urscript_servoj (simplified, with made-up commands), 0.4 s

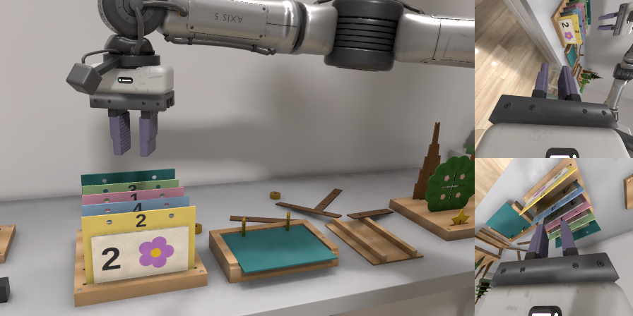R joints 91 2 -86 58 -91 94 -62, 621 36 200, 0 0 -100, 88 48 0, 24. L joints -12 68 19 123 104 -55 31, 429 363 199, 51 -68 -53, -7 -65 76, 20. Torso joints 361. Base. Camera 212 406 343, 53 -80 -28, -83 -56 4
right: servoj([1.5958, 0.0349, -1.5032, 1.0161, -1.5863, 1.6441, -1.0884])
right: rq_move(190)
left: servoj([-0.2012, 1.1908, 0.3249, 2.1490, 1.8085, -0.9606, 0.5368])
left: rq_move(202)
set_torso([0.361])
set_base([0.000, 0.000, 0.0000])

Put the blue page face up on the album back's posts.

right: servoj([1.5617, 0.0411, -1.5161, 1.0247, -1.6058, 1.6152, -0.5923])
left: servoj([-0.0146, 0.8576, -0.0765, 2.2129, 1.4800, -0.5831, 0.6292])
left: rq_move(213)
set_base([0.000, 0.000, 0.0001])
